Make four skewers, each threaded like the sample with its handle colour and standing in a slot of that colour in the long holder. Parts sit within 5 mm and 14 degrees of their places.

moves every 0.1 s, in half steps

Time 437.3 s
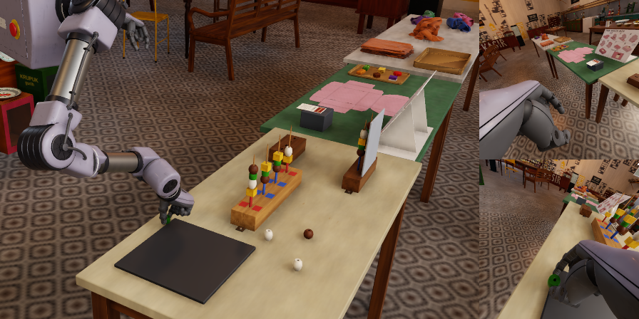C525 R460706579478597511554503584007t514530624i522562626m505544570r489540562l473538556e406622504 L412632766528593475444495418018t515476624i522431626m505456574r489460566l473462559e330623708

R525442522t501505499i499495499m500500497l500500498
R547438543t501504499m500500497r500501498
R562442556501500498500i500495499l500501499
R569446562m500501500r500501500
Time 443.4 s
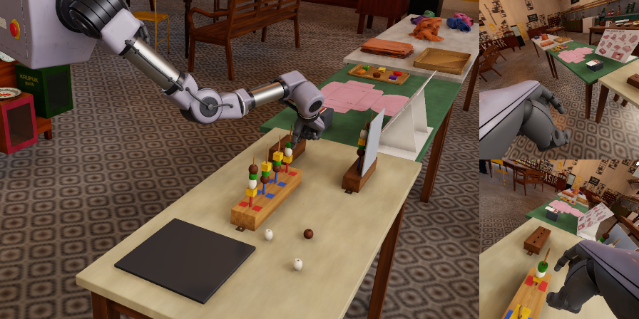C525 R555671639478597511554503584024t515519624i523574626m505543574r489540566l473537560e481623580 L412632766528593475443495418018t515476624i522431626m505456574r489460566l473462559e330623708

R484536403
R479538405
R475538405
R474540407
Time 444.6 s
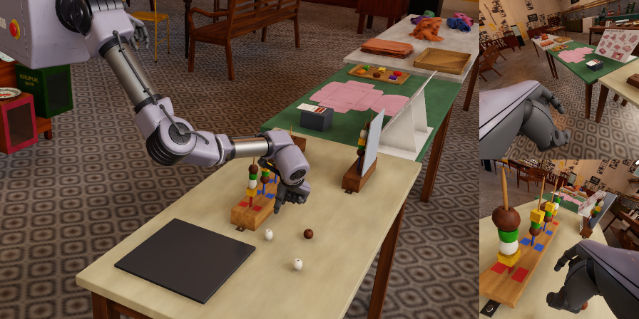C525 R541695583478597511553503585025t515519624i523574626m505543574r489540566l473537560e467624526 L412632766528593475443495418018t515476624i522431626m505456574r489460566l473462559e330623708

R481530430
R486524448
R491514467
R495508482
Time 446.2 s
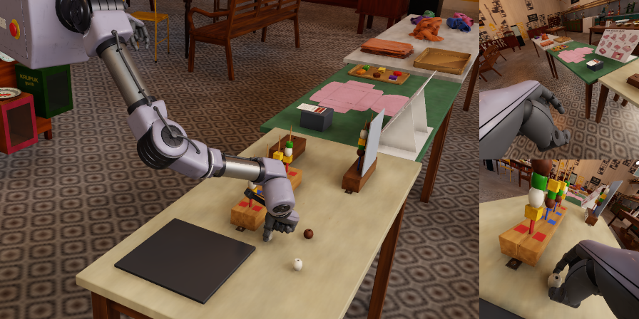C525 R533710569478597511552502585010t515528624i522564626m505543574r489540566l473537560e463625523 L412632766528593475444495418018t515476624i522431626m505456574r489460566l473462559e330623708

Rt501508498i499491497l500500497
R500496500m500500497r500500497
R501476503t502508498m500500497r500500497l500500498
R501452507m500500497r500500497l500500498
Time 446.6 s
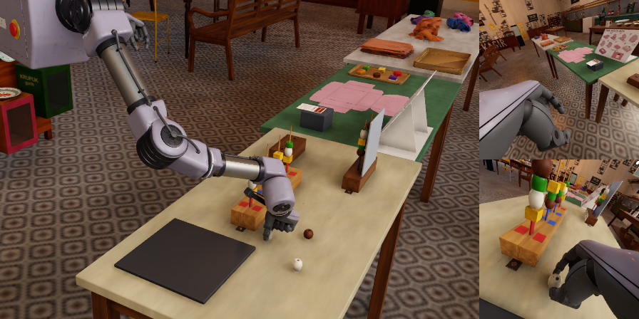C525 R533708569478597511552502585009t514528624i522562625m505544570r489540562l473538557e463624522 L412632766528593475444495418018t515476624i522431626m505456574r489460566l473462559e330623708

R505426522m500500497l500500498
R506412540m500500497r500500497l500500498
R508408556
R509410563m500500497r500501497l500501498
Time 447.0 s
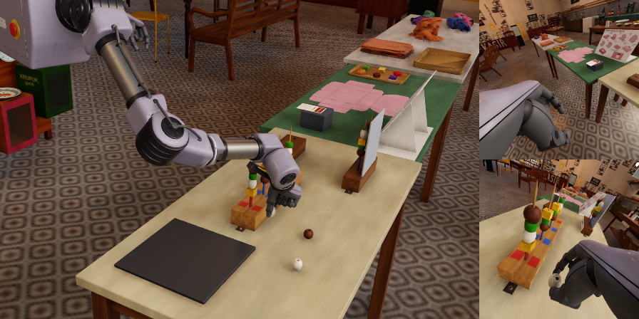C525 R534691576478597511552502585009t514528624i522562625m505544566r489540559l473538554e465618515 L412632766528593475444495418018t515476624i522431626m505456574r489460566l473462559e330623708

R510412566
R509414568
R508416569m500501498r500501499l500501498
R507420571
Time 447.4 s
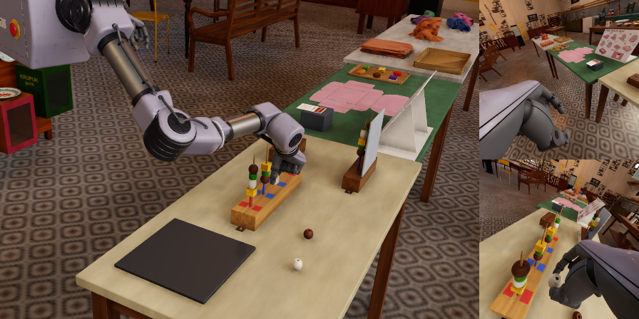C525 R536673590478597511553502585009t514528624i522562625m505544564r488541557l473539552e469616517 L412632766528593475444495418018t515476624i522431626m505456574r489460566l473462559e330623708

R505420572
R502422573r500501499l500501499
R498438567
R495456555499500502500
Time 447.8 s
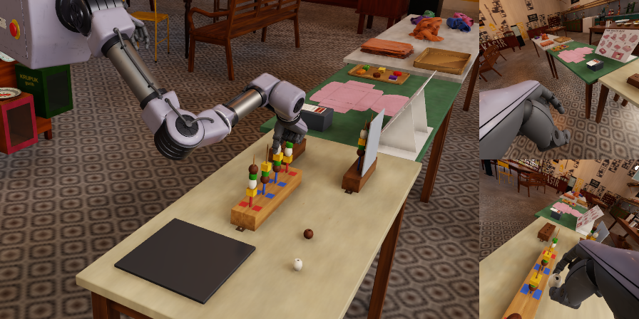C525 R537659604478597511553502585010t514528624i522562625m505545563r488542556l472540551e473621528 L412632766528593475444495418018t515476624i522431626m505456574r489460566l473462559e330623708

R494472539
R496482524
R497492512
hold
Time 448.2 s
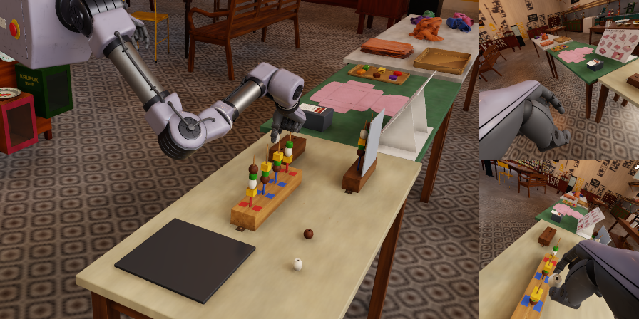C525 R536653611478597511552503585010t514528624i522562625m505545563r488543556l472540551e473624534 L412632766528593475444495418018t515476624i522431626m505456574r489460566l473462559e330623708

hold
hold
hold
R486502507495500502500
R475504513490500502500
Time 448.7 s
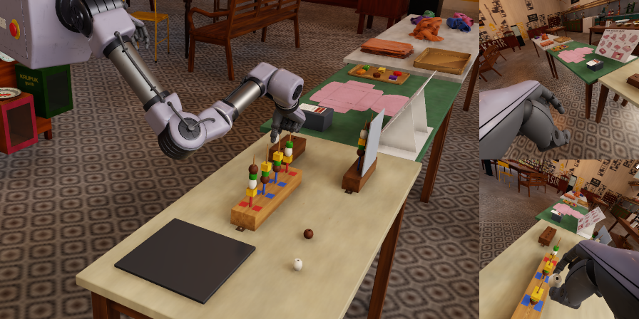C525 R535653611478597510552503585010t514528624i522562625m505545563r488543556l472540551e473625535 L412632766528593475444495418018t515476624i522431626m505456574r489460566l473462559e330623708

R475504513492500503500
R484504506495500502500
R493510501
R499522502
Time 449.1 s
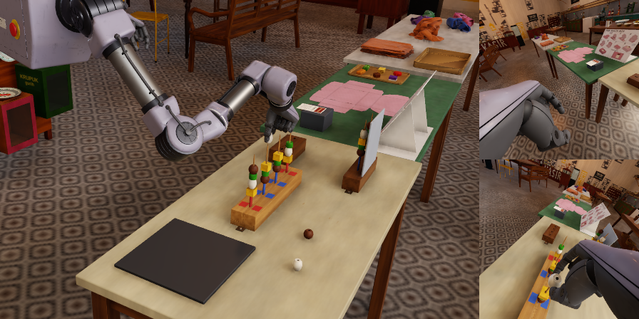C525 R531655613476597505552508585010t514528624i522562625m505545563r488543556l472540551e471628538 L412632766528593475444495418018t515476624i522431626m505456574r489460566l473462559e330623708

R499532502
R499538502
R498552499
R498562499
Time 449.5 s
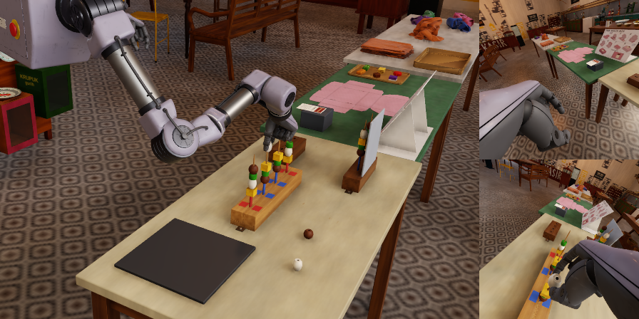C525 R531663613476597505552509585010t514528624i522562625m505545563r488543556l472540551e468631541 L412632766528593475444495418018t515476624i522431626m505456574r489460566l473462559e330623708

R498552499
R500534500t502506499i500495499
R503516499t501502500i500498500
R500508500t500499500i500500499
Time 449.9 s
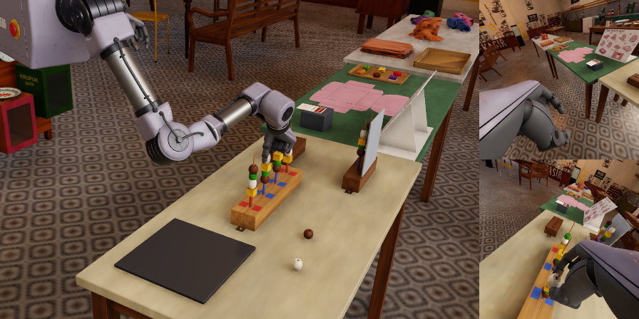C525 R531671613476597505552509585010t515528624i522563626m505545563r488543556l472540551e465633543 L412632766528593475444495418018t515476624i522431626m505456574r489460566l473462559e330623708

Ri500500499
Rt500499500i500501500
Rt500499500
Rt500497499i500503500
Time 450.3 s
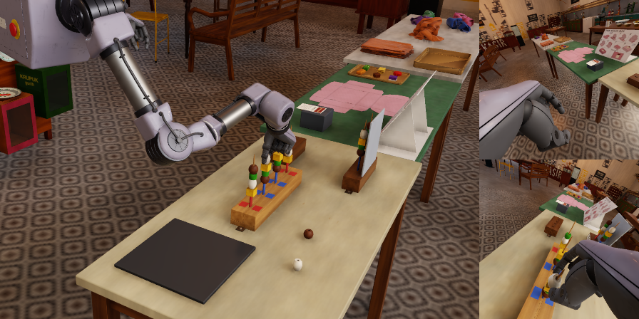C525 R531671613476597505552509585013t515526624i522564626m505545563r488543556l472540551e465634543 L412632766528593475444495418018t515476624i522431626m505456574r489460566l473462559e330623708

Rt500497500i500503500
Rt500498500i500504500m500499504r500499503l500499503
R502498501i500503500m500500506r500499505l501498505
R503482499t500496500i500506500m500500507r500499505l501497506
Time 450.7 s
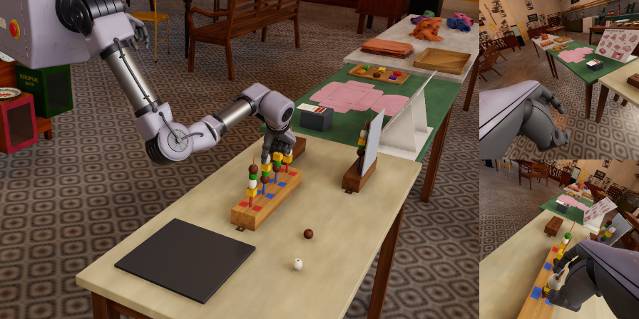C525 R531671613476597505552509585017t514524624i522568625m505544566r488542558l473539553e465634543 L412632766528593475444495418018t515476624i522431626m505456574r489460566l473462559e330623708

R507470494500502500500t501494500i501507500m500500506r500499506l500499505
R525480474501508498500m500499505r500499505l500500504
R545506452501516498500m500499504r500499504
R555534435503522499500
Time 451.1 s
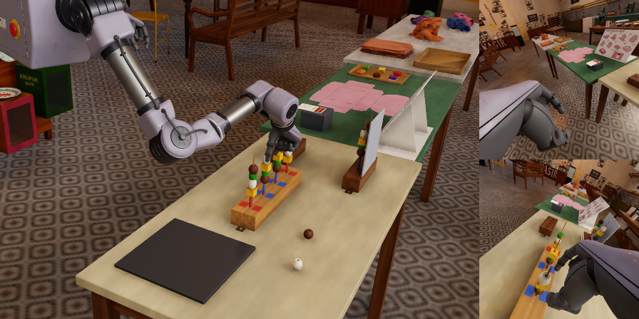C525 R536668608477597507557508582025t515518624i523575625m505543573r489540565l473538559e468630538 L412632766528593475444495418018t515476624i522431626m505456574r489460566l473462559e330623708

R556552429503524499500i500501500r500500501
R553562425503526497500r500500501
R552564427503524497500
R552568427503524497500
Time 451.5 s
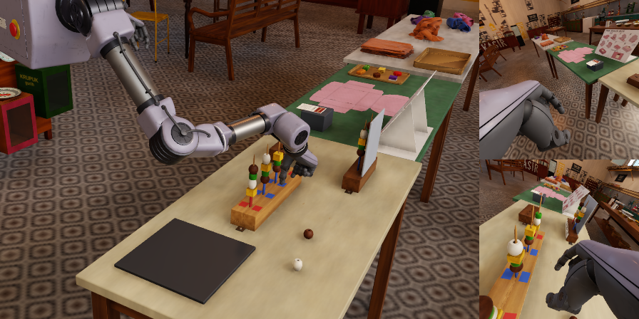C525 R547680593479597513571506571026t515518624i523576625m505543574r489540566l473538559e469626531 L412632766528593475444495418018t515476624i522431626m505456574r489460566l473462559e330623708

R552568427502524496500
R552568427502524496500
R549566430502524496500
R543558438502522496500
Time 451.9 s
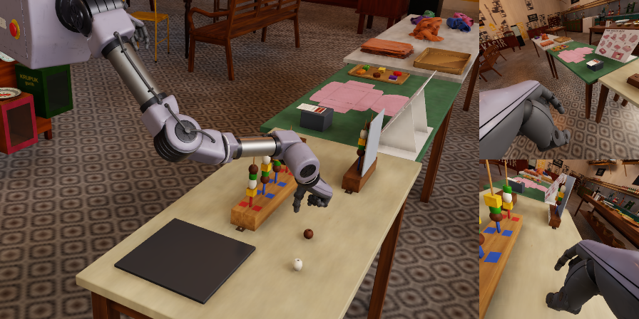C525 R558694578483597518582503557026t515518624i523576625m505543574r489540566l473538559e472625534 L412632766528593475444495418018t515476624i522431626m505456574r489460566l473462559e330623708

R533546451501516498500
R523532469501512498500
R514520482
R506510492498504499500
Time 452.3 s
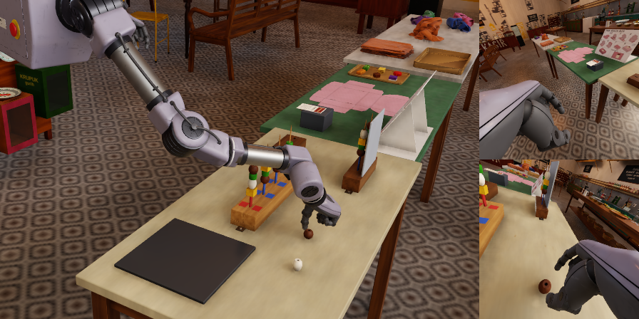C525 R564701571486597521587502550026t515518624i523576625m505543574r489540566l473538559e475624538 L412632766528593475444495418018t515476624i522431626m505456574r489460566l473462559e330623708

R502504496498502499500
hold
hold
R495522506
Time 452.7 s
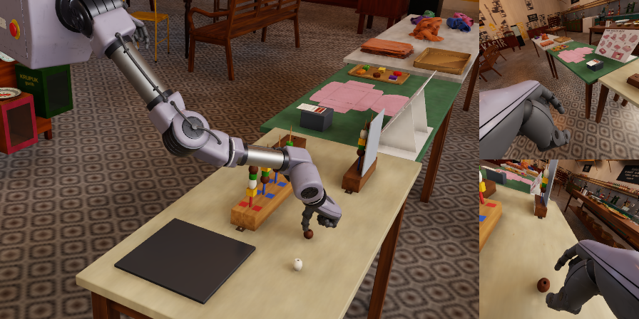C525 R564702570486597520587502549026t515518624i523576625m505543574r489540566l473538559e475625539 L412632766528593475444495418018t515476624i522431626m505456574r489460566l473462559e330623708

R489544515t500501500i500499500
R487546518t500505500i500495500
R491534511t499508500i499492500
R497516503t500510500i499490500
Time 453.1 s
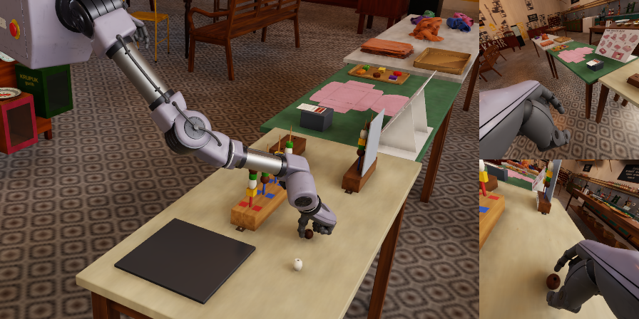C525 R562709573486597520587502549022t515520624i523573626m505543574r489540566l473538559e476626545 L412632766528593475444495418018t515476624i522431626m505456574r489460566l473462559e330623708

Rt500502500i500497500
Rt501506499i500493498m500500497r500500497l500500498
Rt500499500i500498500m500501500r500499500l500500501
Rt500504499i499494499m500500499r500500499l500500499
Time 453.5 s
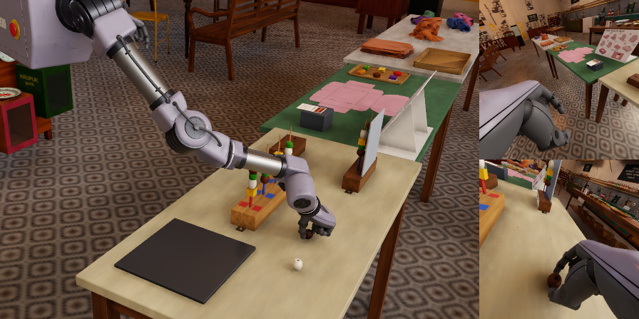C525 R562711573486597520587502549013t515526624i522565625m505543572r489540564l473538558e476626545 L412632766528593475444495418018t515476624i522431626m505456574r489460566l473462559e330623708

Rt500507499i499493499m500500497r500500497l500500498
R500496500r500500497
R501478503t501508498i499493498r500500497l500500498
R500454509t501508498i499492498m500500497r500500497l500500498
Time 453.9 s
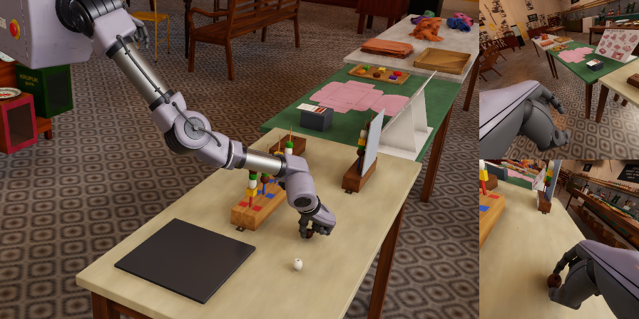C525 R562709573486597520587502549011t514527624i522564625m505543570r489540562l473538556e475627544 L412632766528593475444495418018t515476624i522431626m505456574r489460566l473462559e330623708

R497434531m500500497l500500498
R494426558m500500497r500501497l500500498
R493426580t502508499m500500497r500501497l500501498
R492432586
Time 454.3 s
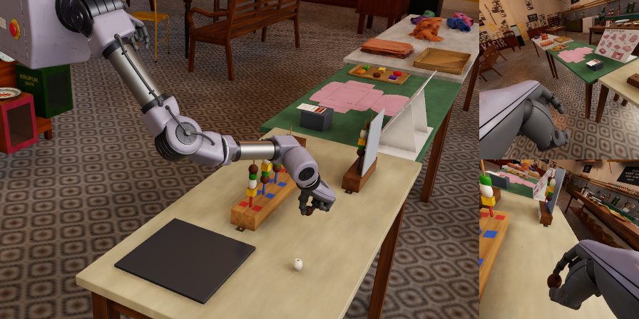C525 R561694584487597520587502549011t514528624i522564625m505543566r488541558l473538554e471628538 L412632766528593475444495418018t515476624i522431626m505456574r489460566l473462559e330623708

R492436591m500500497r500501498l500501498
R493440593
R493442593
R493442593m500502499r500501499l500501499
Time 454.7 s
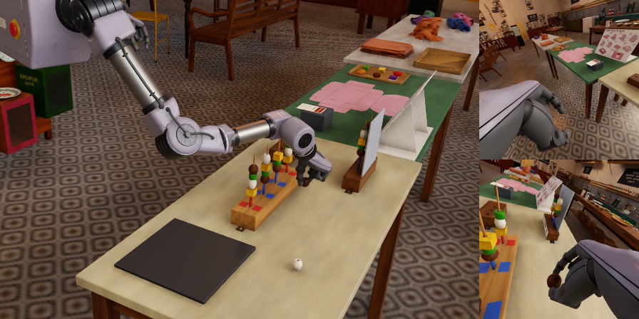C525 R559681603487597520587502549011t515528624i522564626m505543563r488542556l473539552e470631547 L412632766528593475444495418018t515476624i522431626m505456574r489460566l473462559e330623708

R492442595499500502500
R491444594
R492442597
R491442593
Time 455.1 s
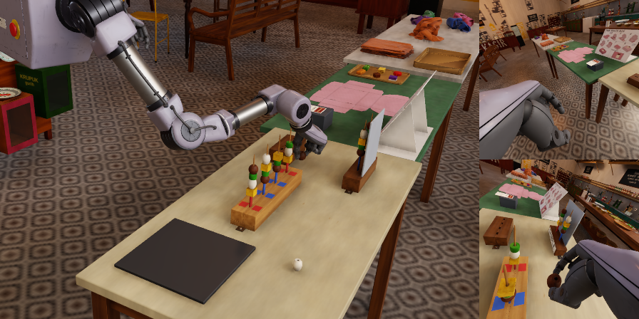C525 R558671620486597520587503549012t515528624i522564626m505545563r488543556l472540551e471633564 L412632766528593475444495418018t515476624i522431626m505456574r489460566l473462559e330623708

R493442593
R492444591
R493452578
R494462563
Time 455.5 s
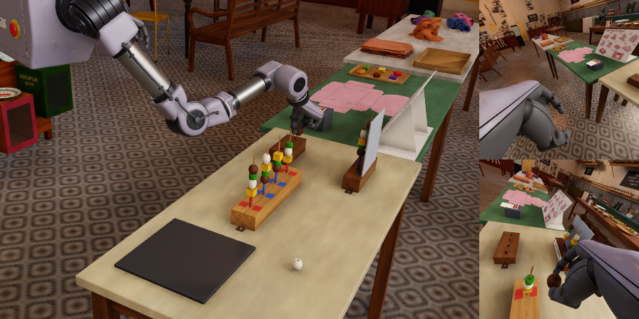C525 R556659640486597520587503549012t515528624i522564626m505545563r488543556l472540551e472630581 L412632766528593475444495418018t515476624i522431626m505456574r489460566l473462559e330623708

R496474542
R497484525
R499494513
hold
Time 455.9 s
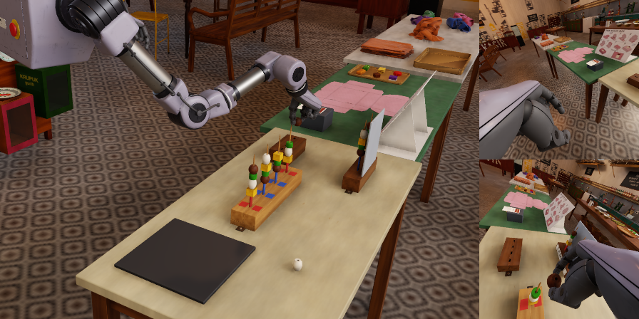C525 R555654648486597520587503549012t515528624i522564626m505545563r488543556l472540551e473628588 L412632766528593475444495418018t515476624i522431626m505456574r489460566l473462559e330623708

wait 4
R501500498
hold
R501500498
hold
hold
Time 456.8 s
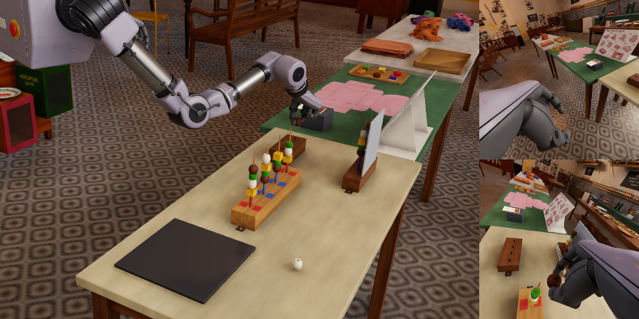C525 R556654648486597520587503549012t515528624i522564626m505545563r488543556l472540551e473628588 L412632766528593475444495418018t515476624i522431626m505456574r489460566l473462559e330623708

R490502513501500503500
R480504524500500504500
R481504522
R489504515499500502500
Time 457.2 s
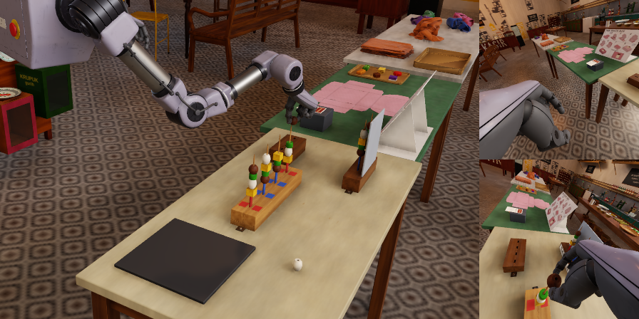C525 R553654651484597520587504549012t515528624i522564626m505545563r488543556l472540551e471628590 L412632766528593475444495418018t515476624i522431626m505456574r489460566l473462559e330623708

R495512506
R498520504
R500530500
R500536500
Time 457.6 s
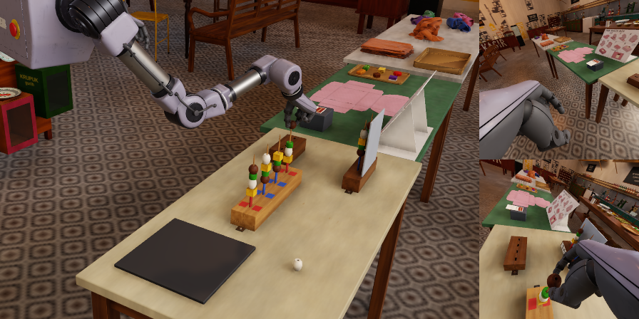C525 R552659652483597520587505549012t515528624i522564626m505545563r488543556l472540551e470629591 L412632766528593475444495418018t515476624i522431626m505456574r489460566l473462559e330623708

R500548500
R498556499
R498548499
R500532500t501506498i499494498
